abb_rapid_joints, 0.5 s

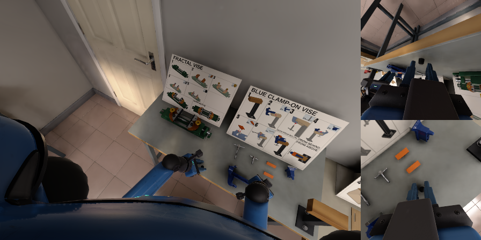R joints 7 -33 123 -26 -63 48, 322 -334 929, 40 -45 -80, -75 -67 0, 20. L joints -32 -20 113 24 -58 143, 342 -39 929, 30 -60 -74, 89 45 0, 30. Torso joints 804. Base. Camera 98 16 1716, 53 12 -84, 22 -97 0
T_ROB_R: MoveAbsJ [6.9,-32.7,122.9,-26.4,-63.4,47.6], vmax, fine, tool0;
T_ROB_R: g_MoveTo 19.5;
T_ROB_L: MoveAbsJ [-32.1,-20.1,113.3,23.9,-58.0,142.5], vmax, fine, tool0;
T_ROB_L: g_MoveTo 29.5;
Set_torso [803.7];
Set_base [0.0,0.0,0.0];

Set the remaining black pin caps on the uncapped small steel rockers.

T_ROB_R: MoveAbsJ [7.6,-32.3,121.3,-26.4,-62.0,47.5], vmax, fine, tool0;
T_ROB_L: MoveAbsJ [-33.0,-18.9,111.1,23.6,-56.7,143.1], vmax, fine, tool0;
Set_base [0.1,-0.1,0.0];
